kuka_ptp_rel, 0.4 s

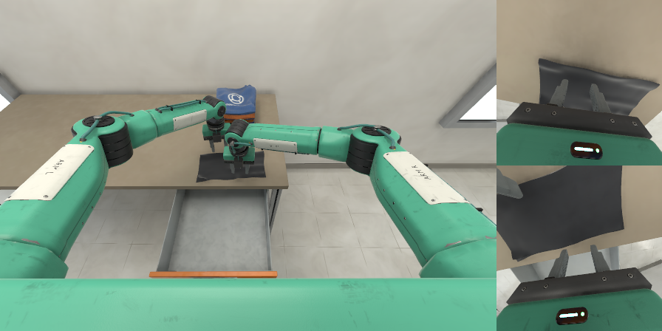R joints 72 9 -96 74 -108 75 -108, 615 33 866, 4 0 -100, -6 -100 -1, 45. L joints 76 14 -99 50 88 -74 -137, 733 126 866, -5 0 -100, 10 -100 0, 45. Torso joints 735. Base. Head 0 52. Camera 133 1 1519, 61 0 -79, 0 -100 0

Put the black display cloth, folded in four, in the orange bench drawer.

R: PTP_REL {A1 -0.74, A2 -4.28, A3 -0.44, A4 -5.61, A5 0.13, A6 -1.01, A7 -4.21}
L: PTP_REL {A1 -1.19, A2 -5.91, A3 -0.55, A4 -7.85, A5 0.96, A6 0.67, A7 -3.87}
